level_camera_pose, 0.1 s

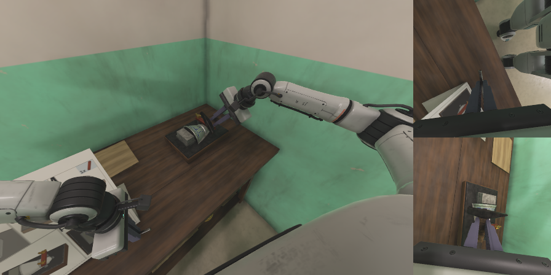R 30 374 486, -53 78 34, -50 -60 63, 16. L -214 495 94, -1 100 0, 37 0 -93, 7. Base. Head -22 44. Camera 558, 0 70 72, 100 0 0
R507594371447578534450440563016 L447624274499600500537500407007 B500500500 E500500

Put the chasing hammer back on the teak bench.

R507593371447578534450440562000 L446624273500600500537500407000 B500500551
